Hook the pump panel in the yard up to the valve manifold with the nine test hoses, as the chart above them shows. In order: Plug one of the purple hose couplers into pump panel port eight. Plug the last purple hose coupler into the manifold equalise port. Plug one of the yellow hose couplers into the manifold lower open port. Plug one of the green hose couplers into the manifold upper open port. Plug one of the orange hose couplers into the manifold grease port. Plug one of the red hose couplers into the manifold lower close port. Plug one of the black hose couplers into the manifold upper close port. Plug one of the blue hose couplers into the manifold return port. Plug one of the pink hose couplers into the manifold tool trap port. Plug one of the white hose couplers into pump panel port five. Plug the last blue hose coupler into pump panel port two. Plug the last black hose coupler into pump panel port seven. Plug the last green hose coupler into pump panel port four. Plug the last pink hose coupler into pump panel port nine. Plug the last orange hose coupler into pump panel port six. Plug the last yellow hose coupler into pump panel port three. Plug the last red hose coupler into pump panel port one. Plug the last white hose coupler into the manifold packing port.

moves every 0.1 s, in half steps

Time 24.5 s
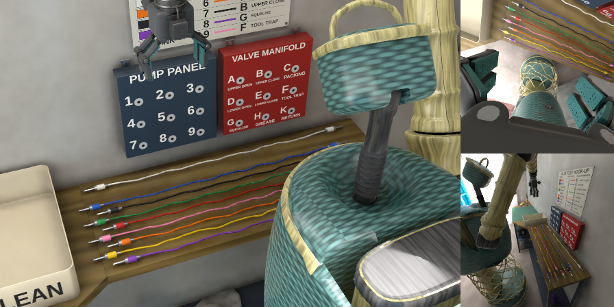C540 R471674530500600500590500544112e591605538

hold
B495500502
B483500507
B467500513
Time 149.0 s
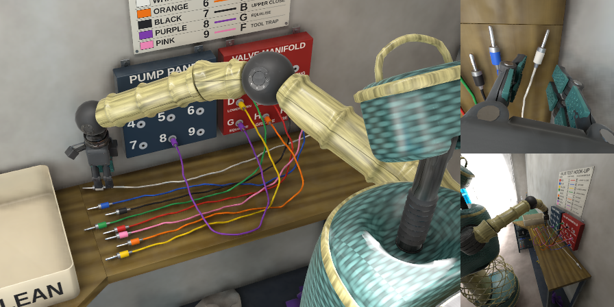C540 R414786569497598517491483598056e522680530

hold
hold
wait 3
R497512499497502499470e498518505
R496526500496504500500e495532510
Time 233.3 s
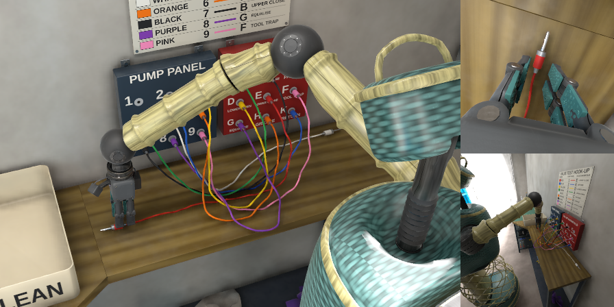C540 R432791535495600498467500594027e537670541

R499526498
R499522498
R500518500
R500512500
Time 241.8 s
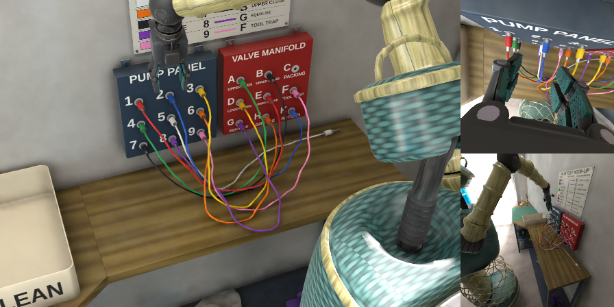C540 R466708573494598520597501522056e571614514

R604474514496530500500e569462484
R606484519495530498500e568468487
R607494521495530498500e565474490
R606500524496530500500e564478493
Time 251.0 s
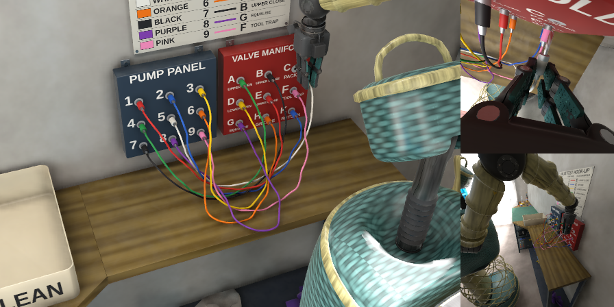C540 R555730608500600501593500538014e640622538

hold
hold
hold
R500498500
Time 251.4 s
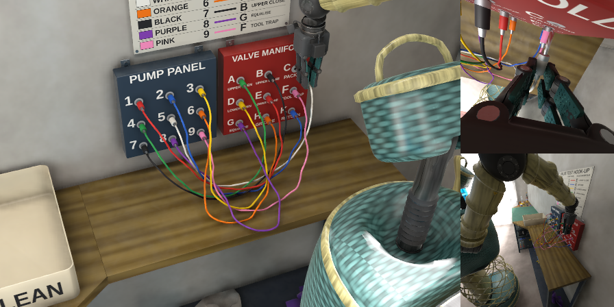C540 R555730609500600501593500537014e639623538

hold
R499498503
R498498505
R495500508
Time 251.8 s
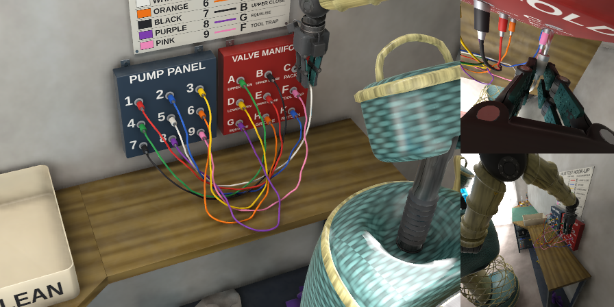C540 R555730610500600501593500537014e639623538

R494500513
R492500514
R492500514
R492498514505500502500
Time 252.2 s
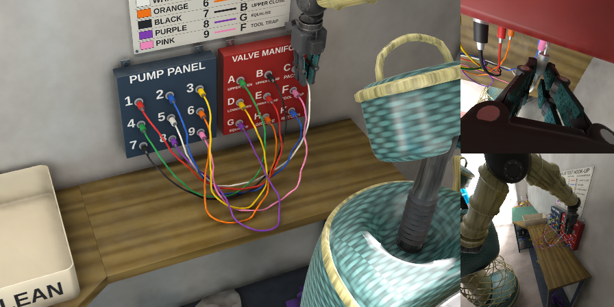C540 R553730613499600501593500537014e637624540

R494500513512500504500
R493500516523500508500
R493500520530502512500e512480476
R489500526530500512500
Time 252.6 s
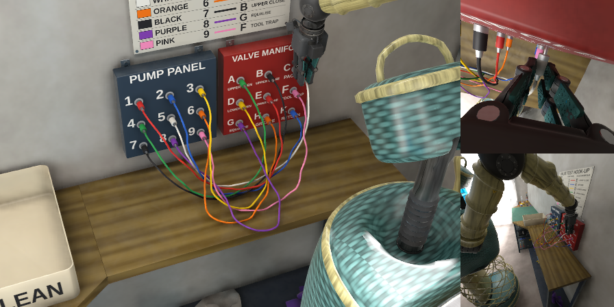C540 R553731615495599515593500537014e638622537

R488498530523500510500
R484498536518500508500
R484496532
R489496526
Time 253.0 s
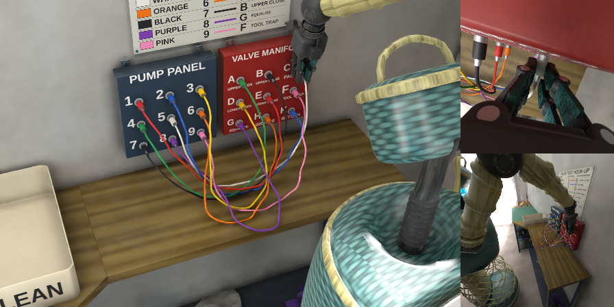C540 R552731617492598521593500537014e637621536

hold
R491496521508500503500
R495496510505500502500
R498496505503500501500
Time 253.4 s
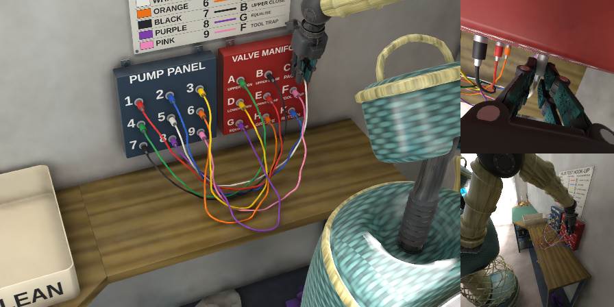C540 R552731617492598520593500537014e638620536

R498496501
hold
R498496501501500502500
hold
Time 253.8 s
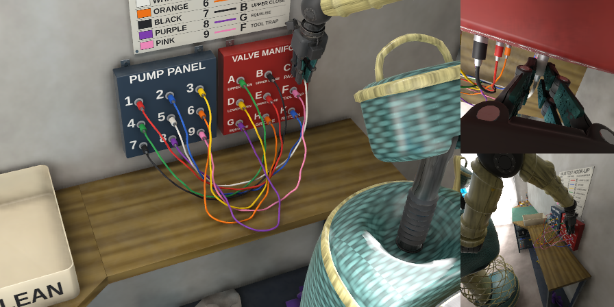C540 R552731617492598520593500537014e638620536

R498496501
hold
R498496501502500499540
R498496501502500499540
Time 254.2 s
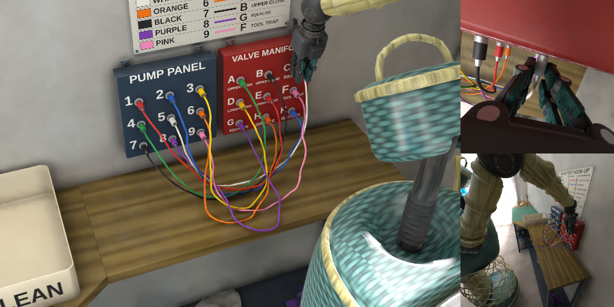C540 R552731617492598520593500537026e638620536

R499498498502500499538
R499500498
hold
hold
R503490492
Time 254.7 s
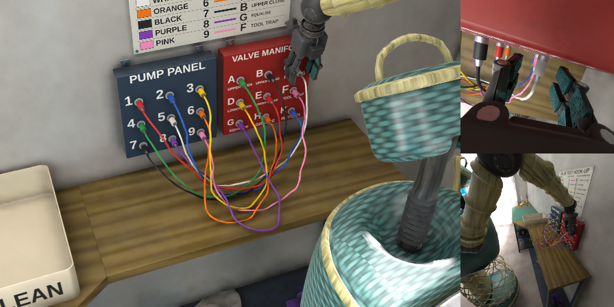C540 R552731617492597521593500537056e637620535

R507474480
R517458459e534480466
R525452437e545472450
R531458424e549468443
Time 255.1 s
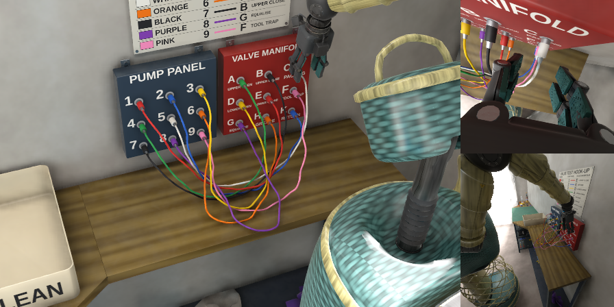C540 R555724609492597521593500537056e644616528

R531470419e546470442
R528482427e540476448
R523488438e533482457
R518494457
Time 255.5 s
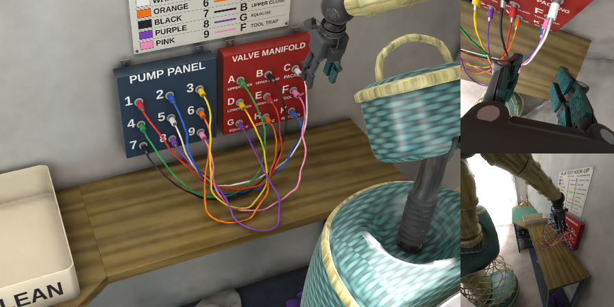C540 R561719594492597522593500537056e652610517

R507498480
hold
hold
hold
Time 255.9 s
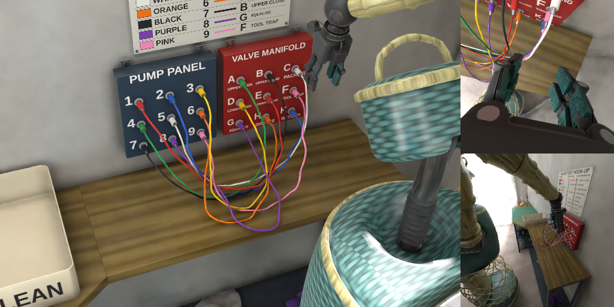C540 R562719591492597521593500537056e654609515

hold
hold
hold
hold
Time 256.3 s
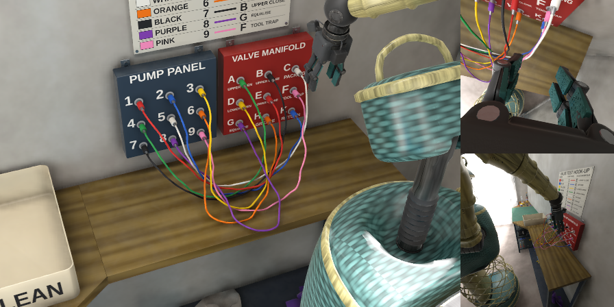C540 R562718591492597521593500537056e654609515

hold
hold
hold
hold
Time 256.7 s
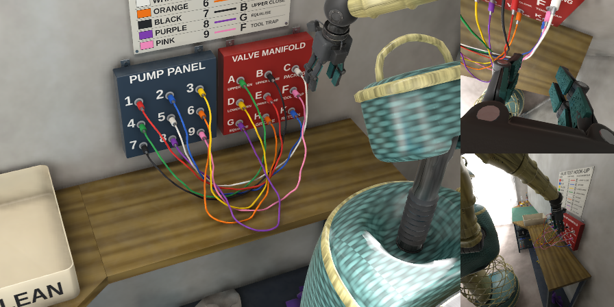C540 R562718591492597521593500537056e654609515

done
